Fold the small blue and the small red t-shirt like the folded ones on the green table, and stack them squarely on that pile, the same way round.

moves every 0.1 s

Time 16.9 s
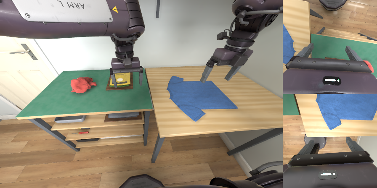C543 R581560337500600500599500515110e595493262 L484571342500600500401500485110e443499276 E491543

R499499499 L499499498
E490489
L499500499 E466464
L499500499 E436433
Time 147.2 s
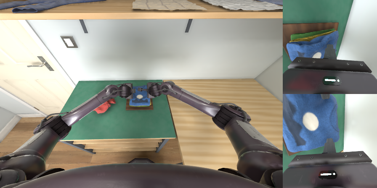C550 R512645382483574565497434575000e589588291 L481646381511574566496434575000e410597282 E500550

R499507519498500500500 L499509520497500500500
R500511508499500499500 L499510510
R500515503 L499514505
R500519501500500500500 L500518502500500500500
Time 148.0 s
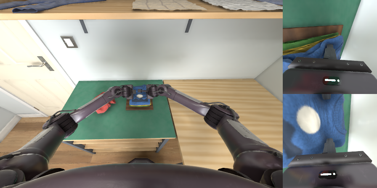C550 R512657387483576563496436576000e582590293 L480657386511576564496436576000e416597286 E500550

R500492498e500495504 L500493498
R500484498 L499485498
R501477497 L499477498
R502473496 L499474495
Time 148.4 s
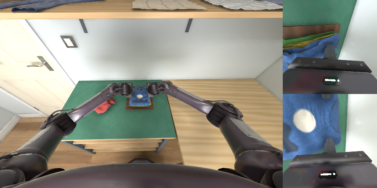C550 R512651386483576563496436576000e584588293 L480651386511576564496436576000e415596285 E500550

R502472493 L499473492
R502474490 L498474489
R503477486499500500500 L499477485499500500500
R504480481498500500500 L499480481498500500500
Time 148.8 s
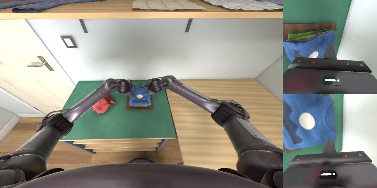C550 R514639382483576562496436577000e588586293 L480640380511576564496436577000e412596284 E500550

R505484476498500500500 L498483478498500500500
R505487474498500500500 L497486476498500500500
R505490477 L497490478
R504493481 L498493482499500500500
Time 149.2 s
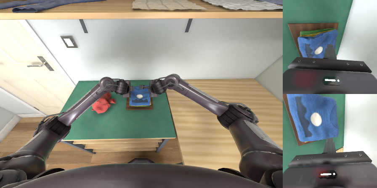C550 R516634372483578561496438578000e593586290 L478634371511578562496438578000e410598282 E500550

R502497489 L499497490
hold
L500500499
hold
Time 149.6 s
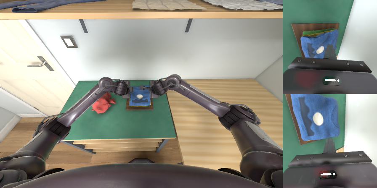C550 R516634370483578561496438578000e594586289 L478634370511578562496438579000e410598281 E500550

R500498497499500500510 L499498498500500500510
R504495491498500500508 L494496494498499501509e500497503
R508492484498500500514 L488495489496499502520
R512490477497500500500 L482493486494498503500
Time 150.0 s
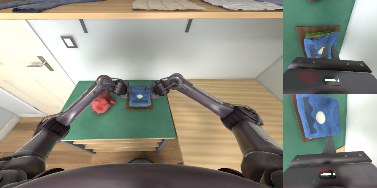C550 R518632367483579559496440580000e596586288 L476633367510580559497441580010e410598281 E500550

R515488472496500500524 L478493485493498503526e500493507
R518486469495500499500e513491495 L475493485492498504500e487473514
R520486466494500499531e517483496 L471494486491497505540e474449520
R522485465493500500500e522472495 L466496488490497505500e473442517
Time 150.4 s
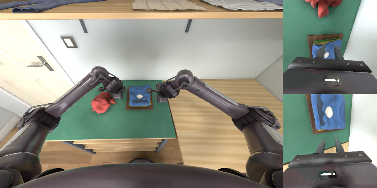C550 R526626352484584552496447584036e603581285 L463630361502587549497452587037e404586286 E500550

R524487463492500500512e525466493 L463499490489497504525e478451509
R525488462492500499500e524466490 L465501493489498502500e483464502
R524490464491500499506e521469488 L468503495490499500504e486474498
R522491467491500500500e519471486 L471504498491500500500e490481497
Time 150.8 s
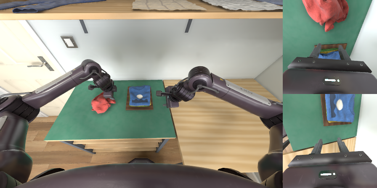C550 R537621337484589542496457590050e614567280 L448631358498594534495466594059e394569287 E500550

R521492471492500500505e517474485 L474505500493500500500e494486498
R518494477493500500500e513479487 L479506500494500500500e497488500
R514496482494500500500e509485490 L483505501495500500500e499491501
R508498489e504492495 L491502501e500494501
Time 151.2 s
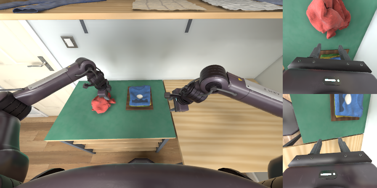C550 R544619328484593533496466594055e620558274 L439634359499597526495474596059e392564286 E500550

L497500500500500500503
hold
L500499499500500500500
hold
L501499498500500500503
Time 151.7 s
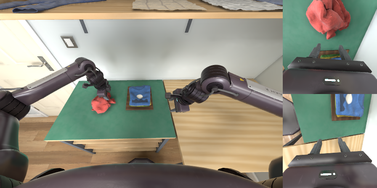C550 R544619327484593533496466594055e621557273 L439634359499597526495474596062e392563286 E500550

hold
hold
hold
L500503504499504500503
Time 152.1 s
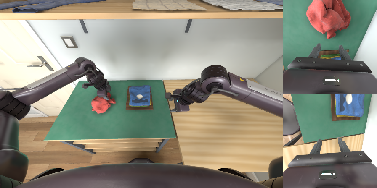C550 R544619327484593533496466594055e621557273 L439634359499597526496474597062e392563286 E500550

L499508508498507500509e508498508
L499513512497510500500e510493511
R500499499 L500517513497512501516e513493513
L500522513497514501500
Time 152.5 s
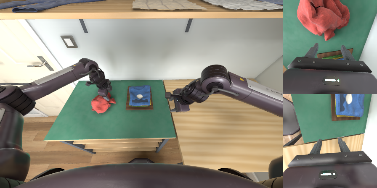C550 R544619327484593533496466594055e621557273 L439641365502598521512479597078e396561290 E500550

L500527512496514501505
L500531509496513500500
L500533506497510500500
L499535504499505500500
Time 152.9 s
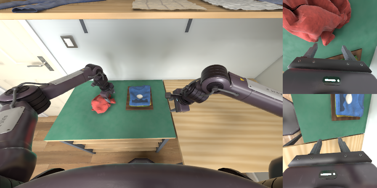C550 R544619327484593533496466594055e621557273 L439655369505599514529485594083e403565295 E500550

L500536502
L500531501501500500500
L500524500
L500513499
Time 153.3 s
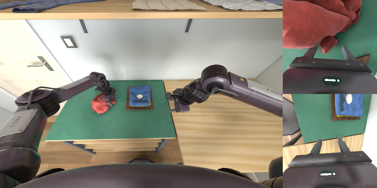C550 R544619327484593533496466594055e621557273 L439668370505599515530484594083e408571296 E500550

hold
hold
L500499498500500500487
L500500499
hold
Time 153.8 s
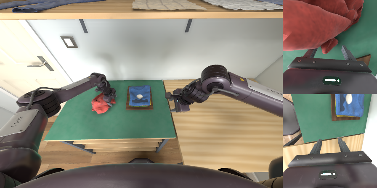C550 R544619327484593533496466594055e621557273 L439669370505599515530484594081e408572296 E500550

hold
L500499498500500500486
hold
L499500499
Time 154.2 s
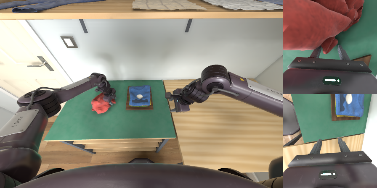C550 R544619327484593533496466594055e621557273 L439669370505599515530485594056e408572296 E500550

hold
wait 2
L500499498500500500487
hold
hold
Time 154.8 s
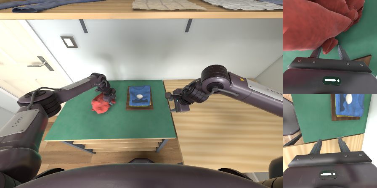C550 R544619327484593533496466594055e621557273 L439669370505599515530485594056e409572296 E500550

L500499499
hold
hold
L500499499501500500490
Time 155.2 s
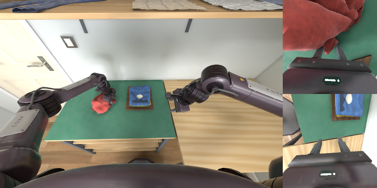C550 R544619327484593533496466594055e621557273 L439669370505599514530485594043e409572296 E500550

L500500499501500500490
L500500498500500500496
hold
L500499499
hold
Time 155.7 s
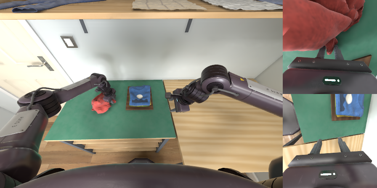C550 R544619327484593533496466594055e621557273 L439669370505599515530484594029e409572296 E500550

hold
L500499499500500500490
L500499499500500500490
L500500498500500500497
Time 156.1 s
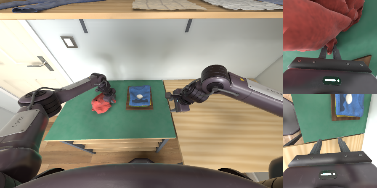C550 R544619327484593533496466594055e621557273 L439669370505599515530484594016e409572296 E500550

hold
hold
L499499499
L499499499500500500492
L500499499500500500492
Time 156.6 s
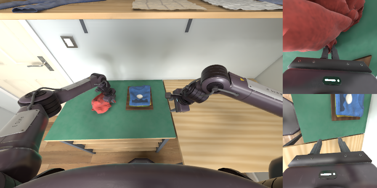C550 R544619327484593533496466594055e621557273 L439669370505599515530485594006e409572296 E500550

L500500499500500500495
hold
L500500498
hold
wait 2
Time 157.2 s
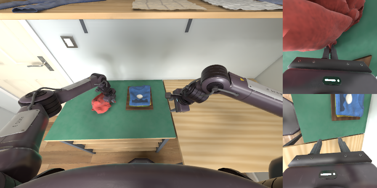C550 R544619327484593533496466594055e621557273 L439670370505599515530485594004e409572296 E500550

hold
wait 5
Le504495503
Le504491504
Le506487507
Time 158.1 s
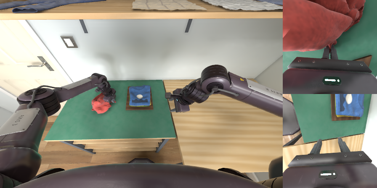C550 R544619327484593533496466594055e621557273 L439670370505599515530484594004e409570297 E500550

Le506486506
L499499499e507486506
Le508485506
Le509486507
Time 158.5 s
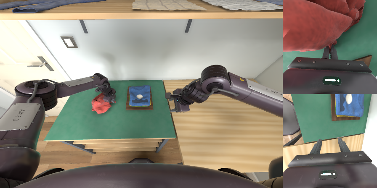C550 R544619327484593533496466594055e621557273 L439670370505599515530485594004e411563300 E500550

Le510487507
Le510488506
L499497498501500500500e507487505
L497491498502500500500e499489501
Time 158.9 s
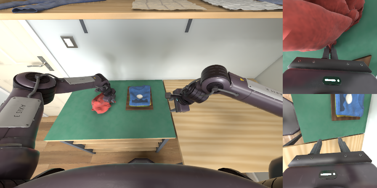C550 R544619327484593533496466594055e621557273 L438669370505599515530484594004e413557301 E500550

L496483498502500499500e492489497
L494478498503500499500e487488494
L494474498504500499500e485485493
L493472497504500498500
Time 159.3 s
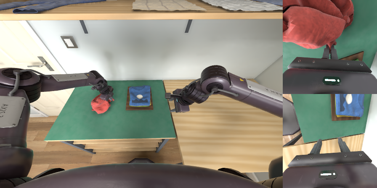C550 R544620327484593533496466594055e621557272 L436660369506598521530479593004e406551298 E500550

L493470496504500498500
L493468495504500499500
L494465495505500499500
L494464494505500498500
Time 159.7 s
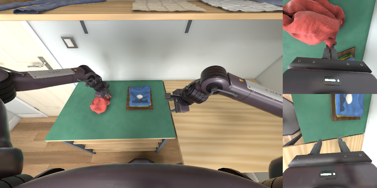C550 R544620327484593533496466594055e621557272 L433645368508596527529471591004e397543291 E500550

L495462493506500498500e482485481
L496460491507500497500e481484477
L497459489509501497500
L498457486510501497500
